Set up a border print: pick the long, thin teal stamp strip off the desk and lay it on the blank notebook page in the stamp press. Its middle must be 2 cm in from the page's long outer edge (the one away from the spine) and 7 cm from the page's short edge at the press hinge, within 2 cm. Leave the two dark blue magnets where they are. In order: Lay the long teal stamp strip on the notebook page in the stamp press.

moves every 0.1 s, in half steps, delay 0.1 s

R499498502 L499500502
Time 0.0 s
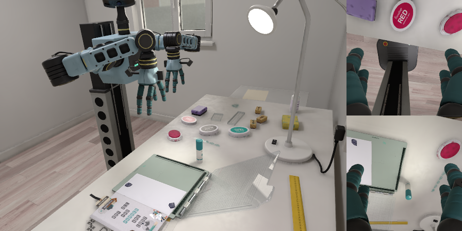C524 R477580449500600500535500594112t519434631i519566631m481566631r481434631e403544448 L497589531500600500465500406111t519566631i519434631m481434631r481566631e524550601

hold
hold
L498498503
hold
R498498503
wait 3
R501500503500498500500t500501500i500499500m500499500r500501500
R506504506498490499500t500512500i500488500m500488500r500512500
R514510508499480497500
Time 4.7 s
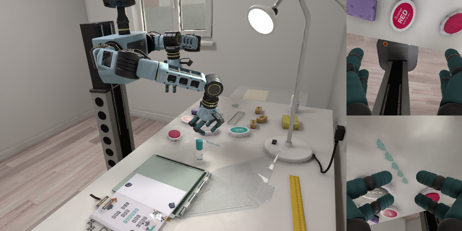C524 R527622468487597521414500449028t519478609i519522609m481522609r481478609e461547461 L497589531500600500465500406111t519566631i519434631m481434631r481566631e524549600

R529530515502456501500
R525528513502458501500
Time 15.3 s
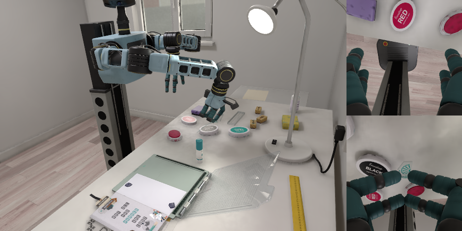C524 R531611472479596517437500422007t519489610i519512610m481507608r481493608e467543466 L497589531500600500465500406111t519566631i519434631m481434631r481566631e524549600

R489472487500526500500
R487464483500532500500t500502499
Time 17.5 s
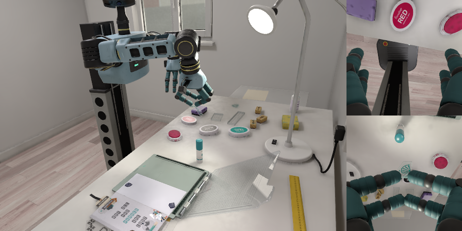C524 R514579440514596524413500550007t519489610i519512610m481507608r481493608e433533449 L497589531500600500465500406111t519566631i519434631m481434631r481566631e524550601

R470496452500548500500
R469500454500548500500i500495497
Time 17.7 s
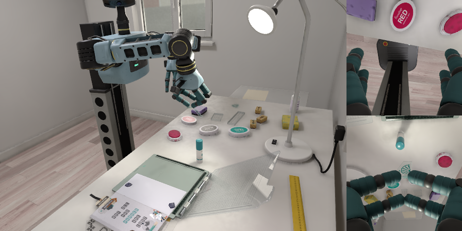C524 R512578435517596522421500562007t519489610i519512610m481507608r481493608e429533448 L497589531500600500465500406111t519566631i519434631m481434631r481566631e524550601

R469504454499546502500t500504497m500498498r500502498
R469508454499546502500i500494496
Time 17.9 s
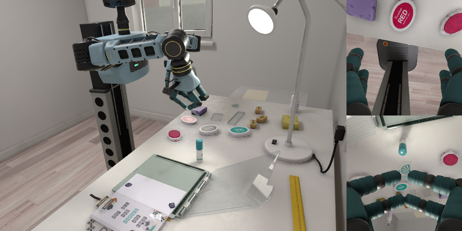C524 R509579431520596520431500572007t519489610i519512610m481507608r481493608e426534448 L497589531500600500465500406111t519566631i519434631m481434631r481566631e524550601

R472510453498548499500i500495497e472504497
R471514455498548499500t500503498m500499500r500501500
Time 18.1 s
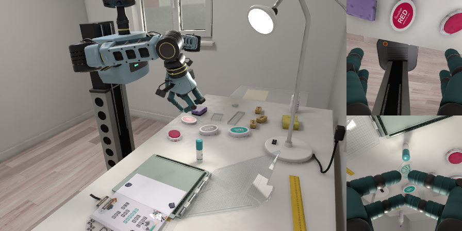C524 R507580427522596517441499581007t519489610i519512610m481506608r481494608e424535448 L497589531500600500465500406111t519566631i519434631m481434631r481566631e524550601

R471516455498548499500
R472520458500548500500i500496497
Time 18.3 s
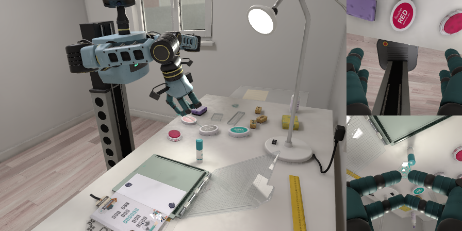C524 R505581422525596513453500589007t519489610i519512610m481507608r481493608e421536447 L497589531500600500465500406111t519566631i519434631m481434631r481566631e524550601

R473522459500548500500m500500499r500500499
R473526459500548500500
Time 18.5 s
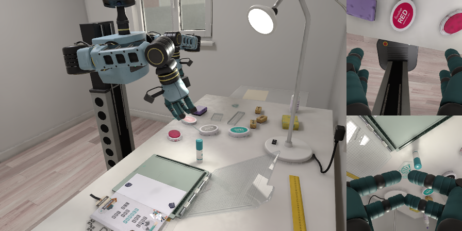C524 R503583418526596510467500594007t519489610i519512610m481507608r481493608e419537447 L497589531500600500465500406111t519566631i519434631m481434631r481566631e524550601

R474528461499546502500t500502499
R476532462499546502500
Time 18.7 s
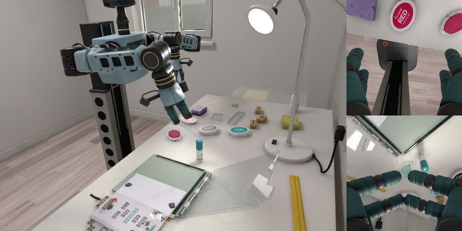C524 R501585415527596506480500598007t519489610i519512610m481507608r481493608e417538447 L497589531500600500465500406111t519566631i519434631m481434631r481566631e524550601

R478534463497548501500
R477536465498548499500
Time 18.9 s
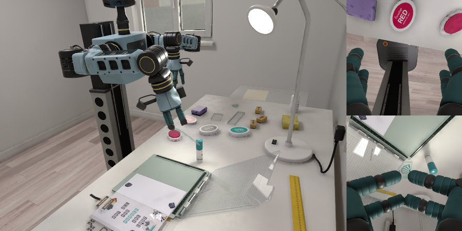C524 R499588411527596502494499600007t519489610i519512610m481507608r481493608e416539447 L497589531500600500465500406111t519566631i519434631m481434631r481566631e524550601

R477536465498548499500
R477538468500548500500
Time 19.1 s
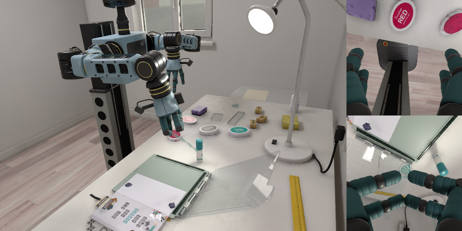C524 R497591408527596498508500600007t519489610i519512610m481507607r481493607e415540447 L497589531500600500465500406111t519566631i519434631m481434631r481566631e524550601

R481538470500548500500
R482540471500546500500
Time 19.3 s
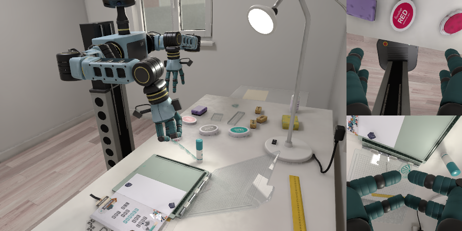C524 R495595405527596494522500598007t519489610i519512610m481507607r481493607e414541447 L497589531500600500465500406111t519566631i519434631m481434631r481566631e524550601

R483538474498542499500
R484532476498538499500
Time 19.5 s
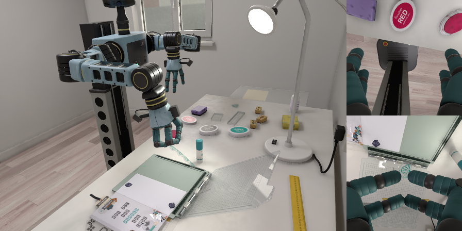C524 R494598402526596491535500594007t519489610i519512610m481507607r481493607e414542447 L497589531500600500465500406111t519566631i519434631m481434631r481566631e524550601

R487526483498530499500
R491518488500522500500
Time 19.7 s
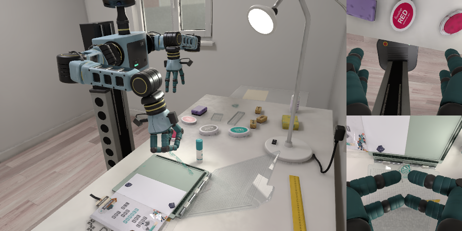C524 R492601400525596488545500589007t519489610i519512610m481507607r481493607e414542447 L497589531500600500465500406111t519566631i519434631m481434631r481566631e524550601

R494510494
R496502500500506500500
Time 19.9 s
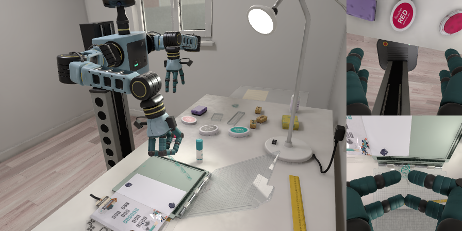C524 R492603398524596486551500586007t519489610i519512610m481507607r481493607e414543447 L497589531500600500465500406111t519566631i519434631m481434631r481566631e524550601

hold
hold
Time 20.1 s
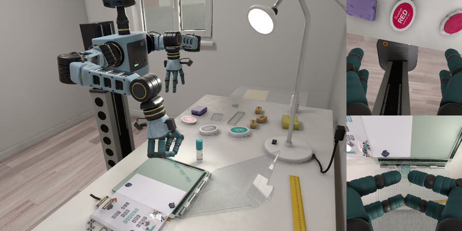C524 R492603398524596486552500586007t519489610i519512610m481507607r481493607e414543447 L497589531500600500465500406111t519566631i519434631m481434631r481566631e524550601

hold
hold
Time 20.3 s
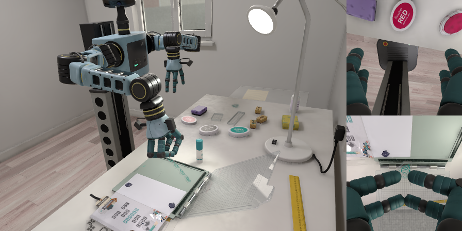C524 R492603398524596486552500585007t519489610i519512610m481507607r481493607e414543447 L497589531500600500465500406111t519566631i519434631m481434631r481566631e524550601

R499512502
R496528502497502501500
R490544506
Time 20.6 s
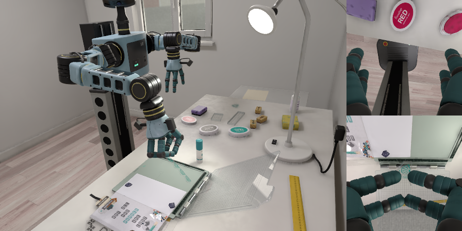C524 R492605398524596486552500585007t519489610i519512610m481507607r481493607e414543447 L497589531500600500465500406111t519566631i519434631m481434631r481566631e524550601

R482554510
R475556515500500500500
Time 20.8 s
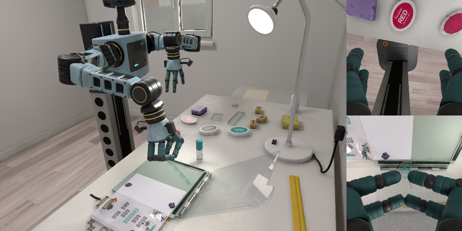C524 R491609398523596485553501585007t519489610i519512610m481507607r481493607e413544447 L497589531500600500465500406111t519566631i519434631m481434631r481566631e524550601

R469556521
R466552522
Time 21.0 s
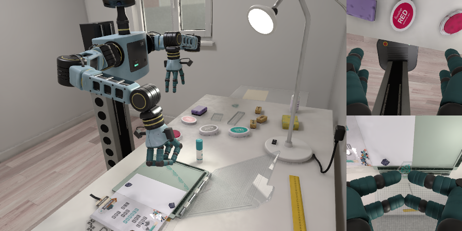C524 R489614399523596485553501585007t519489610i519512610m481507607r481493607e411545447 L497589531500600500465500406111t519566631i519434631m481434631r481566631e524550601

R466548522
R472546520
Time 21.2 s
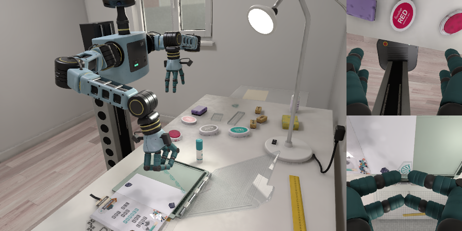C524 R486618401523596485553501585007t519489610i519512610m481507607r481493607e408547447 L497589531500600500465500406111t519566631i519434631m481434631r481566631e524550601

R474546520
R479546516
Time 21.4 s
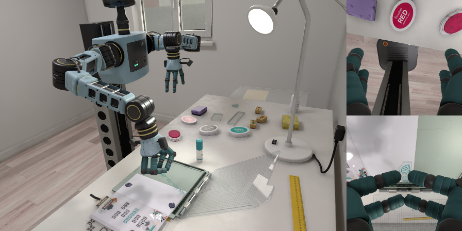C524 R484622402523596485553501585007t519489610i519512610m481507607r481493607e407548448 L497589531500600500465500406111t519566631i519434631m481434631r481566631e524550601

R484544511
R488540509
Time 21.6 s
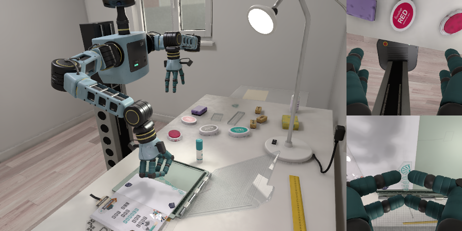C524 R482627404523596485553501585007t519489610i519512610m481507607r481493607e406548448 L497589531500600500465500406111t519566631i519434631m481434631r481566631e524550601

R491534507
R494528506
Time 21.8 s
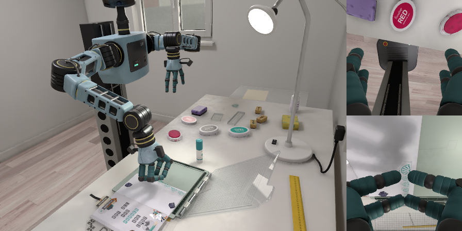C524 R481630404523596485553500585007t519489610i519512610m481507607r481493607e406549448 L497589531500600500465500406111t519566631i519434631m481434631r481566631e524550601

R495522504
hold
